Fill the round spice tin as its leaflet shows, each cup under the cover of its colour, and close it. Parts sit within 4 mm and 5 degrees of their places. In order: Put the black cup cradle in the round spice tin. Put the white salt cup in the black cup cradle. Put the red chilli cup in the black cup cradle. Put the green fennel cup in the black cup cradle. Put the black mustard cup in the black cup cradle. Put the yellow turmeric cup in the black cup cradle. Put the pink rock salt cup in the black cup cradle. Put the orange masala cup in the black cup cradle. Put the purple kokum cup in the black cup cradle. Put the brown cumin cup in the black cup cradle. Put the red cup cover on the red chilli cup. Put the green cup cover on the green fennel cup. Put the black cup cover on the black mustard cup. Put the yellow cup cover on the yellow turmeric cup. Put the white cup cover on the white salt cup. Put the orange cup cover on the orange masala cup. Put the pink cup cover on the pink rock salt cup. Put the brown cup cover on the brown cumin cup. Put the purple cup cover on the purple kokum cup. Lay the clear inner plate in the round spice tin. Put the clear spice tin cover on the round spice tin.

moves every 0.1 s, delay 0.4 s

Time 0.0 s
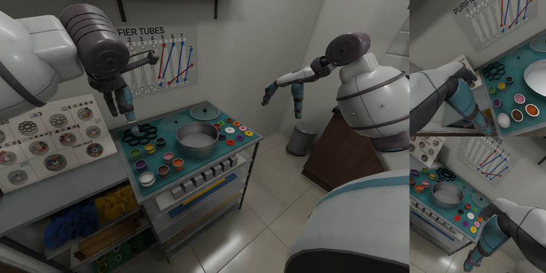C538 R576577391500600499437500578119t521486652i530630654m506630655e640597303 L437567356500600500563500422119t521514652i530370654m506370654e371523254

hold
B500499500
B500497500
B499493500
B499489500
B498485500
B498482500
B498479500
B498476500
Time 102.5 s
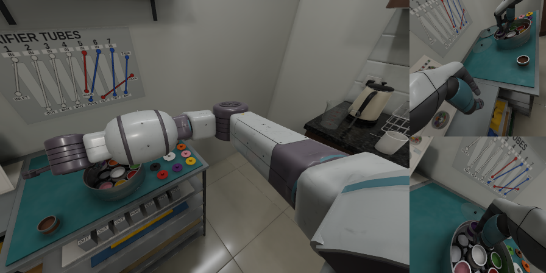C538 R397615353490597522461476589000t521547653i525565655m509555579e520573362 L314605293500600497480497402003t522459653i524425655m508446593e347532167

hold
R498507501501500504500
R498513501502499507500
R499519501502499506500
R500517501e505508499
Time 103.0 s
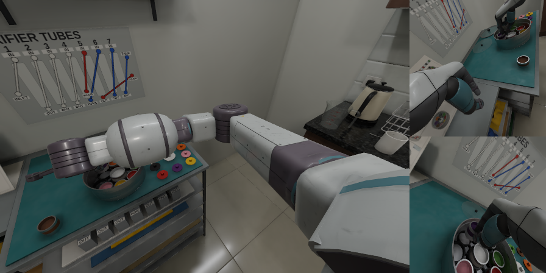C538 R396617353490597522461476589000t521547653i525565655m509555579e520574362 L314605293500600497480497402003t522459653i524425655m508446593e347532167

R500516501e502505499
R500513500e501504499
R500513500
R500512501
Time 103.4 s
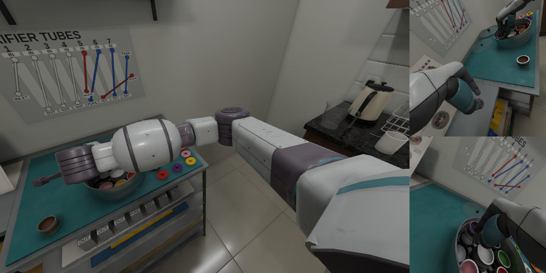C538 R395621353484596524462472588000t521547653i525565655m509555579e523578361 L314605293500600497480497402003t522459653i524425655m508446593e347532167

R500508501t503509497m500501500
hold
hold
hold
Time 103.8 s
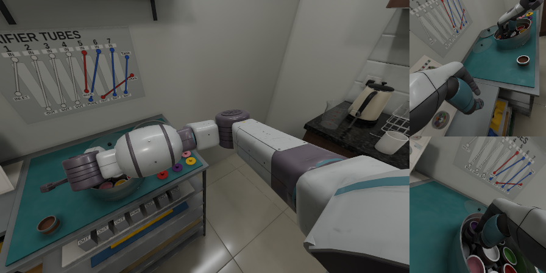C538 R395627354483596524462471588000t521547653i525565655m509555579e523580360 L314605293500600497480497402003t522459653i524425655m508446593e347532167

Rt501505499i501496499
Rt499500500i500499500
Rt500499500i500501500
hold
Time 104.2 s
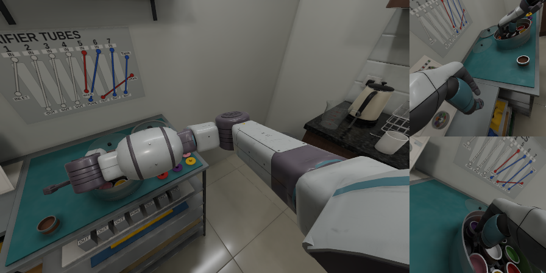C538 R395629354483596524462471588000t522547652i525565655m508556579e523581360 L314605293500600497480497402003t522459653i524425655m508446593e347532167

Rt501499500i500501500
Ri500501500
Rt500495500i499505500m500500501
Rt500493500i499509499m500499506
Rt500495500i499507500m500499505
Rt500499500m500499508
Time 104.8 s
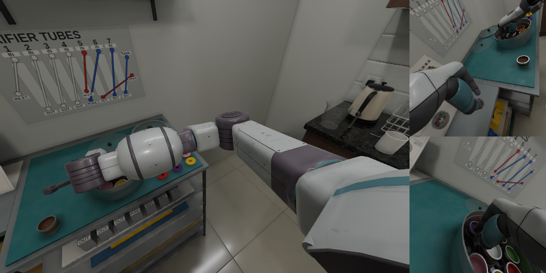C538 R395629354483596524462471588000t521545653i525567655m508556579e523581360 L314605293500600497480497402003t522459653i524425655m508446593e347532167

Rt500502500m500501505
Rm500502505
Rm500500503
Rm500500502
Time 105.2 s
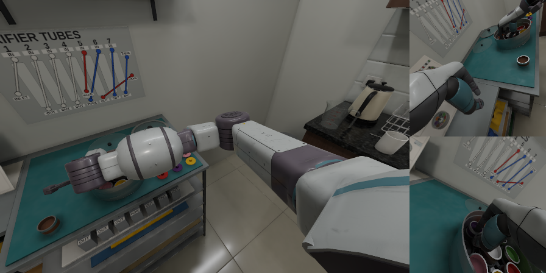C538 R395629354483596524462471588005t521539653i524575655m509555584e523581360 L314605293500600497480497402003t522459653i524425655m508446593e347532167

Rm500499502 L506500502
L518499506
Rm500499502 L532498510
R500499500 L544499513e500493501
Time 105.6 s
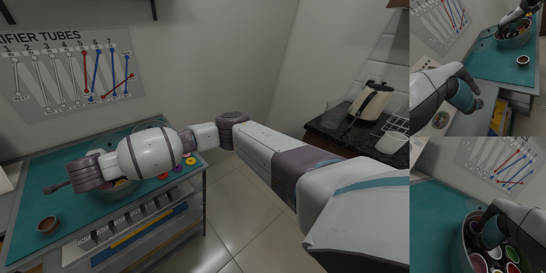C538 R395629354483596524462471588004t521541653i524575655m509556590e523581360 L314605293500600497480497402003t522459653i524425655m508446593e347532167

L551501515e501490501
Rm500500501 L553502516
R500491501 L552502517500500500500
R501483499499501499500 L552508516e499494511
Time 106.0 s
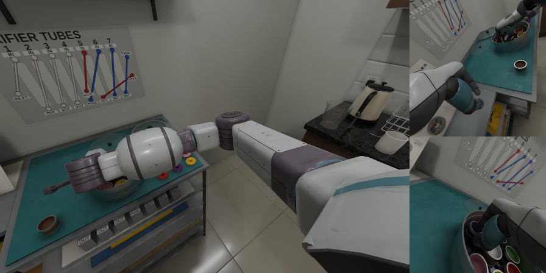C538 R395629354483596524462471588003t521541653i524575655m509555592e523581360 L323605295500600497480497402003t522459653i524425655m508446593e347532167

R507466502498503499500 L552506517t500501500i500499500e499493514
R520459503496505497500 L551507516e499493516
R535462506495507497500 L551512516e498494519
R545470507494508496500e528484510 L550516515e499496523
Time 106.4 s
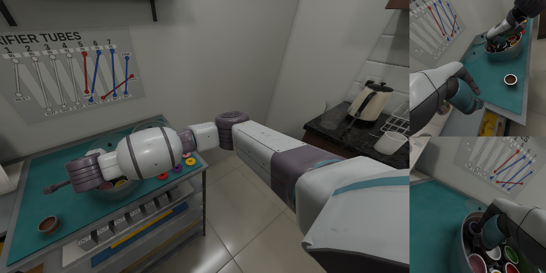C538 R395628354483596524462471588003t521542653i524575655m509555593e523581360 L344607302499600496480496402003t522459653i524425655m508446593e347529169

R552480509494508496500e535488509 L542522513e499501522
R554483510494508496500e539489507 L528526510e499505518
R556491509493509496500e542494505 L515528504e499508513
R556492509493509496500e544493504 L505519502
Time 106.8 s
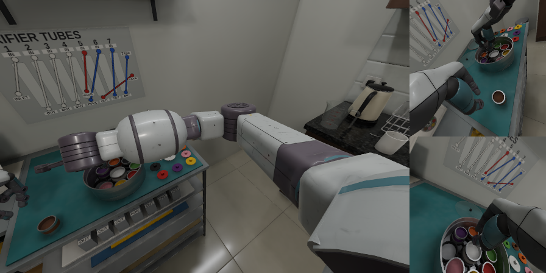C538 R405612355487597520469477592003t521542653i524575655m509555593e527574363 L365610308499600496480496402004t521460653i524424655m508446593e347525175

R557495509493508496500e546494502 L501510500
R558497509493508496500e548494500 L500505499
R555497509494508497500e545494497
R549499508494507497500e542494496
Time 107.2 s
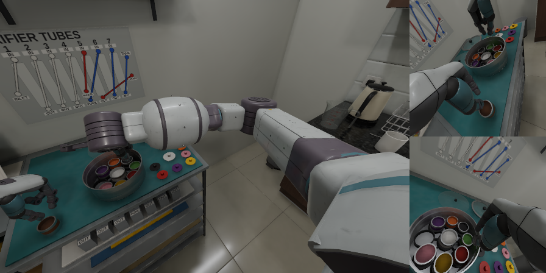C539 R428606358493599512479487597003t521542653i524575655m509555593e543570366 L376620311499600496480496402004t521460653i524424655m508446593e347527183

R538501506495506498500e533495496 L500501500
R525502504497504498500
R513502502
R504502501499501499500
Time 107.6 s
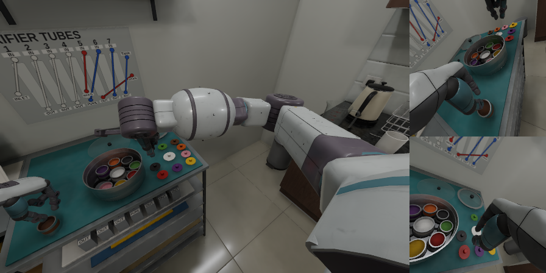C538 R450604362498600504489496599003t521542653i524575655m509555593e562567366 L376622311499600497480496402004t521460653i524424655m508446593e346528184

hold
hold
hold
L499509500
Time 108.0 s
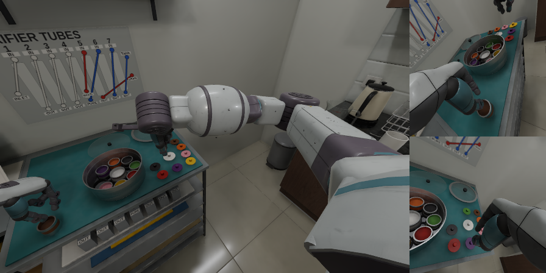C538 R460605363499600501494499600003t521542653i524575655m509555593e573566364 L376622311499600496480496402004t521460653i524424655m508446593e347528184

L499518501
R500500500 L499521501
L499515501
hold
L500502499
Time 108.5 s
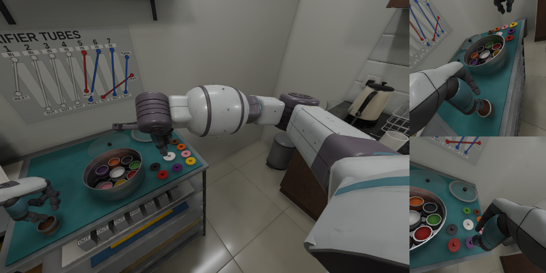C538 R460605363500600500494500600003t521542653i524575655m509555593e573566364 L376622311499600496480496402004t521460653i524424655m508446593e347528184

hold
Lt500497500i500503500
Lt500496500i501505500
hold
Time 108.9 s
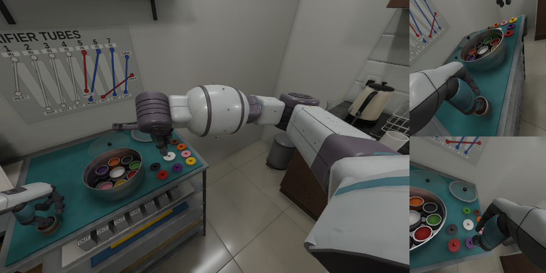C538 R460605363500600500494500600003t521542653i524575655m509555593e573566364 L375629312500600496480496402004t522460653i524424655m508446593e346531185

Lt500495500i501505500
Li500505500
Lt500496500i500505500
Lt500495500i500505500
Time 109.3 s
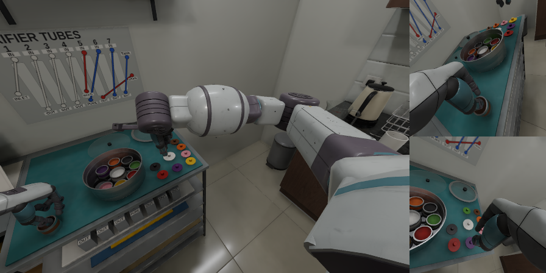C538 R460605363500600500494500600003t521542653i524575655m509555593e573566364 L375629311499600496480496402002t521458653i524427655m508446593e346531185

Lt500495500i500500499
Lt500495500
Lt500496498i501506498m500500499
Lt501492497i502509497m500500496
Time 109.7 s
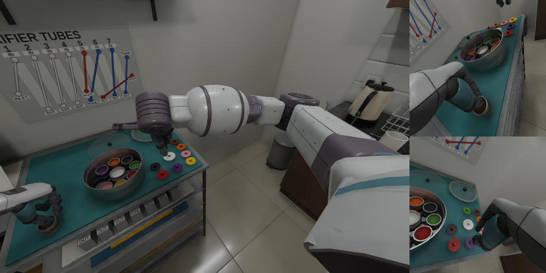C538 R460605363500600500494500600003t521542653i524575655m509555593e573566364 L375629311499600496480496402000t521455653i524432656m508446593e346531185

Lt501489495i502512496
Rt500497500i500502500 L500494500t501488496i501509497m500500496e501493501
L500481501500501500500m500500496
L503465508m500500496
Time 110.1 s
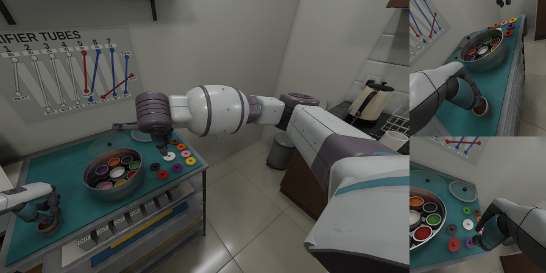C538 R460605363500600500494500600003t521542653i524575655m509555593e573566364 L375629312499600496480496402000t521453654i525434655m508446593e346531185

L509458516500502500500
L516457528500503500500m500500496e503482523
L521464538500503500500e505480537
L525474544499503500500t502487496i501507498m501500496e507484545
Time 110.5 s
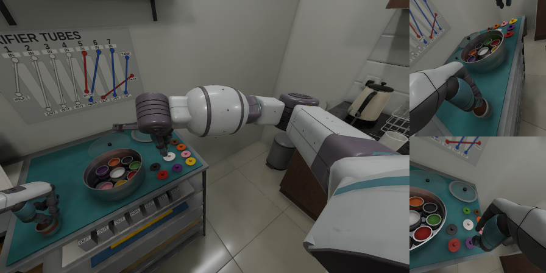C539 R460605363500600500494500600005t521540653i524576655m509555593e573566364 L375627312499600496479496402000t521454653i525437654m508446588e347530185

L526481548500503500500e508488549
L527489548500503500500m500499497e510492551
L527493548e512495551
L524497543501502500500e512500544
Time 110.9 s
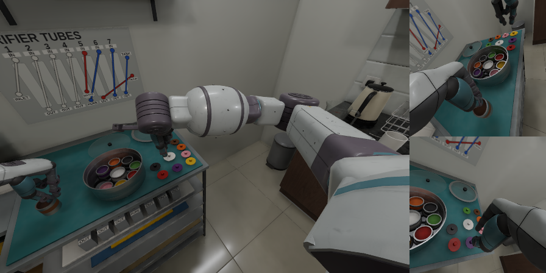C538 R460605363500600500494500600007t521539653i524577655m509555593e573566364 L381610322499600497476497403000t521454653i525437654m508446583e348523193

L518504532501502500500e510503535
L510515519501502500500
L505527509
L501529503501501500500
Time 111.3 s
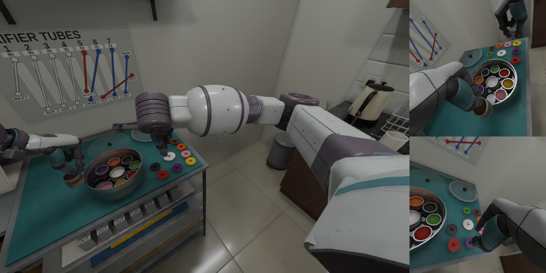C538 R460605363500600500494500600007t521539653i524577655m509555593e573566364 L392604341499600496473496404000t521453653i525436655m509445580e352519214

L499522500
L500512499
L500505500
L500502500
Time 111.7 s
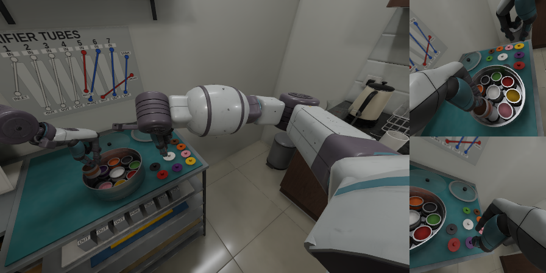C539 R460605363500600500494500600007t521539653i524577655m509555593e573566364 L398609351499600496470496405000t521453653i525436655m509445579e355522225

hold
hold
hold
L498507499499500501500e501499502
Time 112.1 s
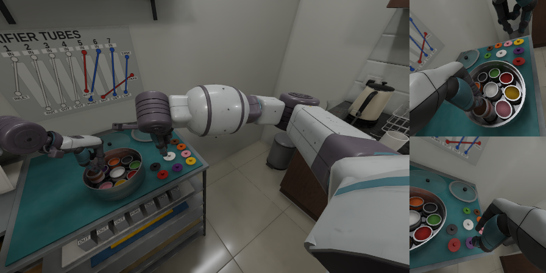C538 R460605363500600500494500600007t521539653i524577655m509555593e573566364 L398616351499600497469497405000t521453653i525436655m509445579e355526226

L497514499e501502503
L498517499e501505504
L499517500
L500514500
L500513500500500501500
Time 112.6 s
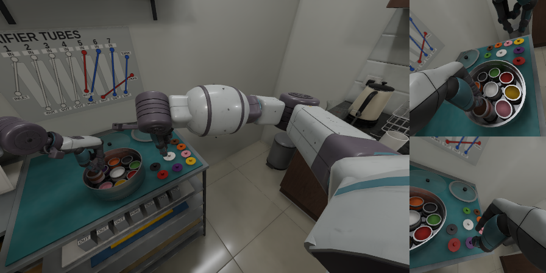C538 R460605363500600500494500600007t521539653i524577655m509555593e573566364 L397617351499600496470496405000t521453653i525436655m509445579e355526226

L500510500
L500510500
Lt503488496m500500499
hold
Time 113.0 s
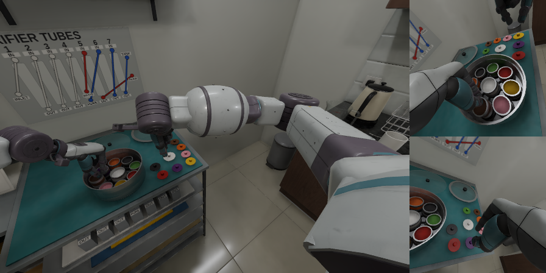C538 R460605363500600500494500600007t521539653i524577655m509555593e573566364 L397624351498600496470496405000t521453653i525436655m509445579e355529227

hold
L500500500
R499501499 Lt502491497i501506498
R493504494 Lt500497499i500502499
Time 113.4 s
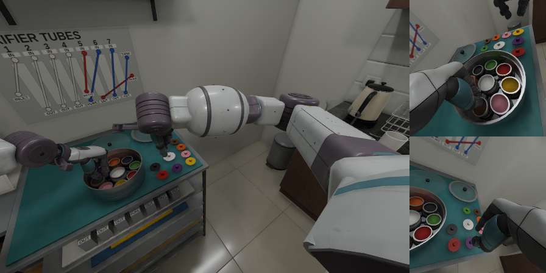C538 R460605363500600500494500600007t521539653i524577655m509555593e573566364 L397628351498600496470495405000t521453653i525436655m509445579e355531228

R487509489 Lt500501500i500499500
R485521488
R487533491 Lt500499500
R492540494e494517497 Lt500499499i499496501
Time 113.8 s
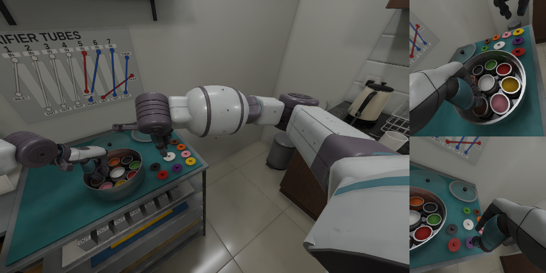C538 R459606363500600500494500600007t521539653i524577655m509555593e573566364 L396628351498600496470495405000t522454653i525436655m509445578e355531228

R497539497e499514497 Lt501501499i499494501
R500528499 Lt501505499i499488500m500501504
R500518499 L500499500t501507499i498483499m500500507
R500507500 Lt500505500i499488499m500500507
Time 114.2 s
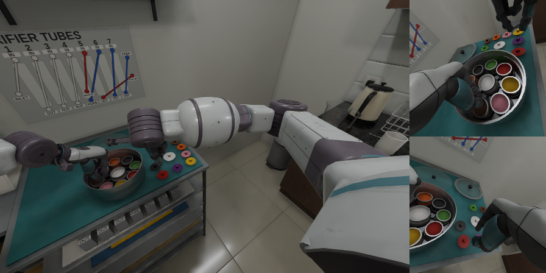C538 R454615358500600500494500600007t521539653i524577655m509555593e567572364 L397628351498600496470495405000t521457654i525437655m509445578e356531228

R500504500 Lt499501500i499496500m500500505
Lt500498501i500502501
Lt500497500i500504500m500500503
L500499499t500497500i500502500m500500503
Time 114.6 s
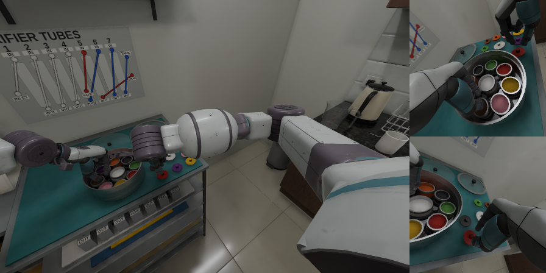C538 R453625358500600500494500600007t521539653i524577655m509555593e566576363 L397627351497600496470495405004t522461653i524428655m509445582e355531228

L500496498
L499485499500499500500m500500503e500490497
L496475501500496500500m500500503e501482497
L485467504500490500500e501477494
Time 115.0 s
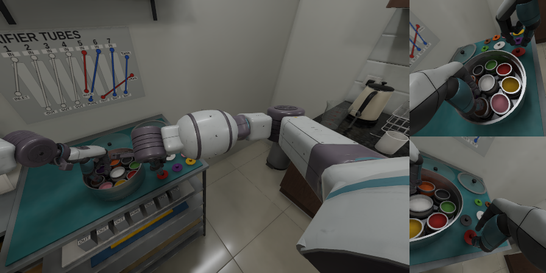C538 R453626358500600500494500600007t521539653i524577655m509555593e567576363 L397627351498600496470495405006t522461653i524424655m509445587e355531228

L472468507500485499500m500500502e500481492
L460472511501483499500e501483495
L454481512501482500500
L450486514501481500500
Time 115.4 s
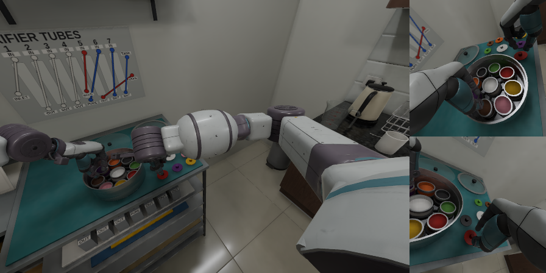C538 R453626358500600500494500600007t521539653i524577655m509555593e567576363 L395620351498600496473496404004t522459653i524425655m509445592e355527227

L449489514501481500500
L449492514501481501500e503497507
R500500500 L449493514501482501500e505494511
L450495514501482501500
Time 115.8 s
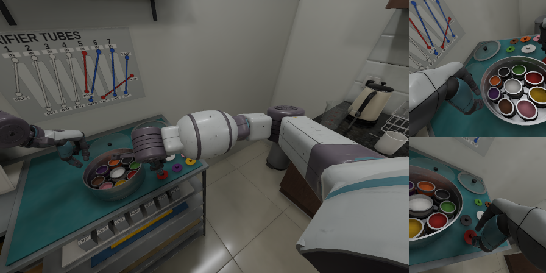C538 R453626358500600500494500600007t521539653i524577655m509555593e567576363 L379610356500600497498497400004t522459653i524425655m509446593e356521225

L449496514501481501500
L448496515501481501500
L448498515501481501500e508504520
L449500515501482501500e510504523
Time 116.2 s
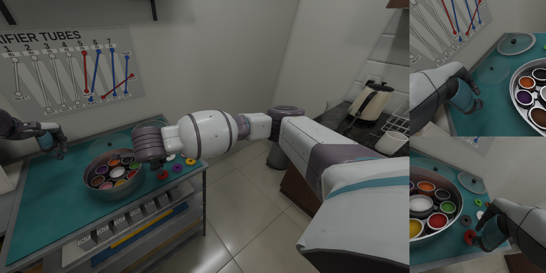C538 R453626358500600500494500600007t521539653i524577655m509555593e567576363 L358607361501600497524497403004t522459653i524425655m509445593e357519227

L451499514501482502500
L456500512500484502500
L464501511501486502500
L475502507501490502500
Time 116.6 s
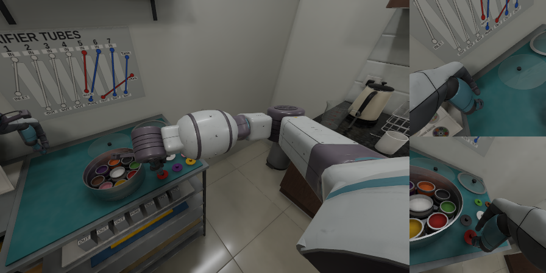C538 R453626358500600500494500600007t521539653i524577655m509555593e567576363 L337605367502600499549498413004t522459653i524425655m509445593e359521233

L485503504500494502500
L493502502500498501500
hold
hold
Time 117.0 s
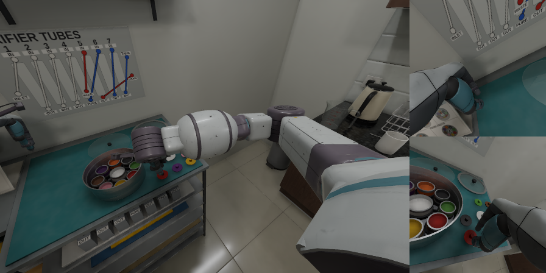C538 R453626358500600500494500600007t521539653i524577655m509555593e567576363 L320605372501600500566499425004t522459653i524425655m509445593e363524242

hold
L500500500
Lt499505502i499492502
Lt499522504i498474503
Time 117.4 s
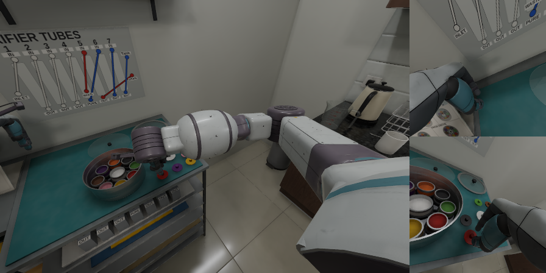C538 R453626358500600500494500600007t521539653i524577655m509555593e567576363 L318606373501600500568500427004t522459653i524425655m509445593e364526245

Lt500538502i498458500
Lt501542498i499459496
Lt501534495i500471495
hold
hold
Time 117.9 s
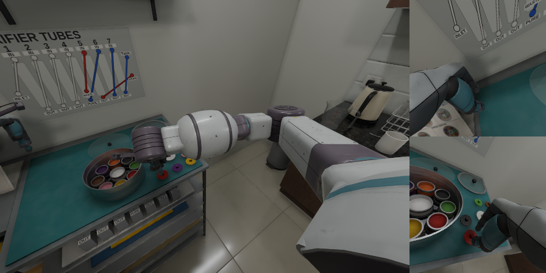C538 R453626358500600500494500600007t521539653i524577655m509555593e567576363 L318606373500600500568500427025t521472656i522408658m509445593e364526245

hold
R499509501
R499516502 Lt500501500
R499518501
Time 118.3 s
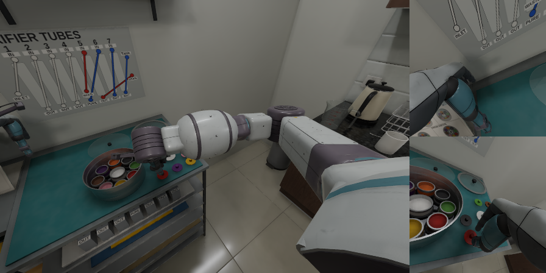C538 R453626358500600500494500600007t521539653i524577655m509555593e567576363 L318606373500600500568500427082t522511653i522371653m509445593e364526245

R499513501
hold
R500502500
hold
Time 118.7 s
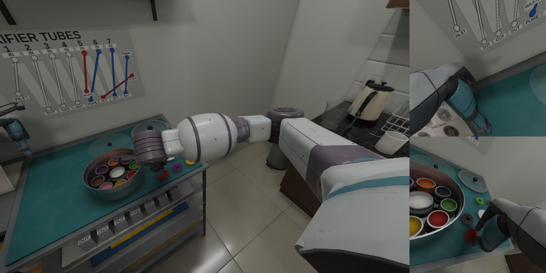C538 R453630358500600500494500600007t521539653i524577655m509555593e567578362 L318606373500600500568500427086t521514652i522371653m509445593e364526245

Rt500503500i500497500
Rt500504500i500495500
Rt500504500
Rt500504500i501495500
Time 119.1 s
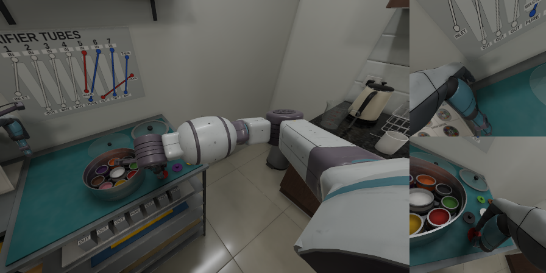C538 R453633358500600500494500600007t521539653i524577655m509555593e567579362 L318606373500600500568500427086t521514652i522371653m509445593e364526245

Rt500501500i500498499
Rt501505499i501494498m500500498
Rt501509497i502490496m500499496
Rt501511496i502489496
R500493500t501511497i502489497m500500496 Lt500499500
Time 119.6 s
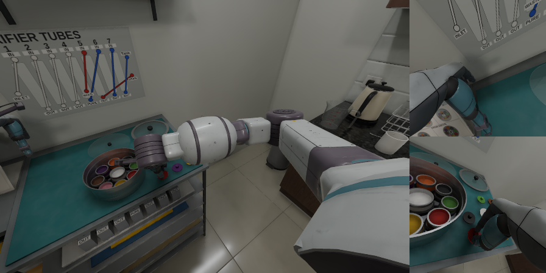C538 R453633358500600500494500600002t521542653i524573655m509555593e567579362 L318606373500600500568500427086t521514652i522371653m509445593e364526245

R499480500500501500500m500500496e497490504 Lt500495501i500504501m500500499
R495465499m500500496e490485506 Lt500499500i500501500m499500500
R489454497500502500500m500500496e481484507 Lt500497501i500503501m500501500
R479452494500502499500e468477509 Lt500497501i500504501m500500501
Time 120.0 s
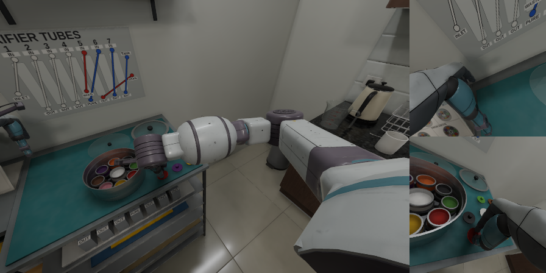C538 R453633358500600500494500600000t521542653i524571654m509554590e567579362 L318606373500600500568500427086t521514652i522371653m509445593e364526245

R468456491500503499500m500500496e456463512 Lt500495501
R458467489e448452512 Lt500495500i500506500
R451478487500503500500t502511497m500500496e443451508 Lt500498501i500503501m500500499
R454489488e448458503 Lt500495501i500506501m500500497
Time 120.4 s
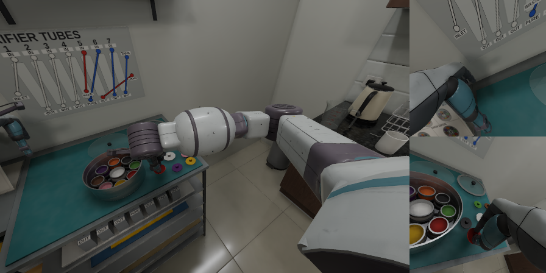C538 R451620358499600500496500600000t521543653i525571655m509554585e563575364 L318606373500600500568500427082t522511652i522373653m508446593e364526245

R465499491500502500500m500501498e459469499 Lt500498500i500503500m500500499
R480513495e477479499 Lm500500501
R491526498499502500500e487486499 Lt500499499
R498530499e493497499 Lt500501500i499500500
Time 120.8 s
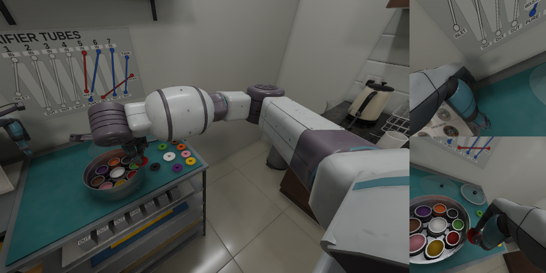C538 R435606354500600500499500600000t521543653i525571655m509554581e543558368 L318606373500600500568500427073t522506653i522380655m508446593e364526245

R500522500500501501500 Lt500495501i500506501m500500498
R500512500 Lt500499500i499500500m500500499
R500505500 Lt499497500i500503500
Lt499494500i500505500m500500497
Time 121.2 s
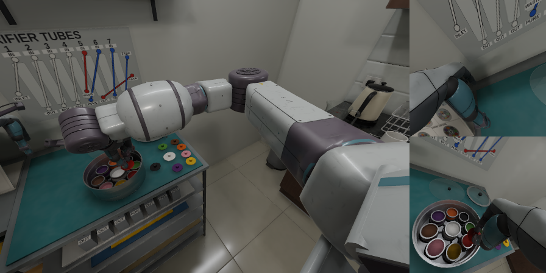C538 R425611351501600500502500600000t521543653i525571655m509555579e531548368 L318606373500600500568500427068t522503654i522383655m508446593e365526245

Lt500490501i501510501m500500496
Lt500503500i500496500m500500502
Lt500506499i500492499
hold
